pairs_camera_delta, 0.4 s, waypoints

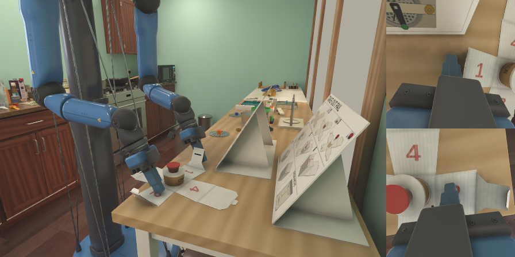R -102 177 689, 44 90 5, -41 25 -87, 0. L 35 115 879, 37 92 -12, -55 11 -83, 0. Base. Camera 376, -2 -96 -27

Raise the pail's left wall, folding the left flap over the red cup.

R: position x=+0 y=+3 z=+2 rotation rx=+0.2 ry=-0.1 rz=+0.2 grip=+1 | L: position x=-15 y=-1 z=-23 rotation rx=-7.4 ry=-0.9 rz=+4.7 grip=+4 | base forward=+0 left=+0 turn_left=+0.0
